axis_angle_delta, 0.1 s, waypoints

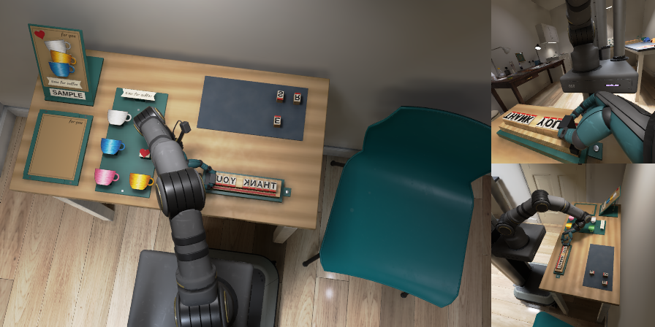R 379 40 851, 1 -83 -56, -100 0 -2, 10, tips 16 23 104, 13 55 105, 5 37 52. Base. Camera 122 -77 2068, 25 2 -97, 13 -99 1

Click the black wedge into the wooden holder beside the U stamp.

position: 0.0 0.0 0.0; rotation: -0.47 -0.31 -0.83 0.1; gripper: 0.0; thumb: 0.3 4.0 -2.2; index: 0.8 -3.7 -2.3; middle: 0.0 0.0 0.1
base: 0.0 0.0 0.0
